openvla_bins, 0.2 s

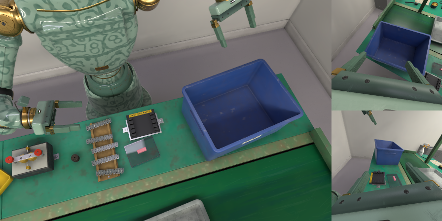R -288 15 747, 97 -6 23, 21 65 -73, 102. L 237 -251 752, 46 74 49, -82 57 -10, 110. Base. Camera 930, 2 -43 -90

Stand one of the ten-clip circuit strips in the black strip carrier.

128 128 130 129 124 130 143 136 136 122 112 139 126 162 128 128 128
